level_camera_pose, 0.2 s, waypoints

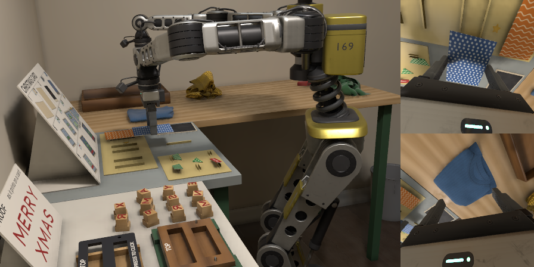R -226 271 1638, 1 100 0, 19 0 98, 110. L -166 359 1248, 0 100 0, -22 0 98, 87. Base. Camera 419, -1 30 95, 100 5 0
R444568659501600500519500598110 L458590562500600500478500598087 B500500500

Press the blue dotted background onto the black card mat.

L463590575500600500479500598081
